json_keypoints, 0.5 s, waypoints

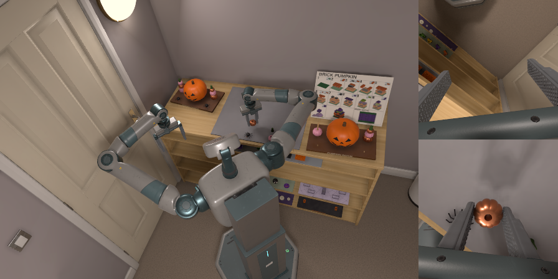R 533 -403 62, 0 0 -100, -25 -97 0, 46. L 507 128 293, 0 0 -100, 0 100 0, 128. Base. Camera -650 233 1581, 62 -17 -76, -47 -86 -20
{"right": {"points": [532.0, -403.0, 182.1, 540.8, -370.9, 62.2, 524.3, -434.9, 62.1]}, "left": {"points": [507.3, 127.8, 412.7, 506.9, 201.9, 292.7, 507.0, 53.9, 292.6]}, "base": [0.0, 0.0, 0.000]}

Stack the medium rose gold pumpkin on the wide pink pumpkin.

{"right": {"points": [387.5, -523.5, 252.0, 393.7, -496.4, 131.9, 381.0, -551.1, 132.0]}, "left": {"points": [506.7, 127.2, 413.0, 506.5, 201.3, 293.0, 506.7, 53.3, 292.9]}, "base": [-0.2, -0.2, 0.000]}
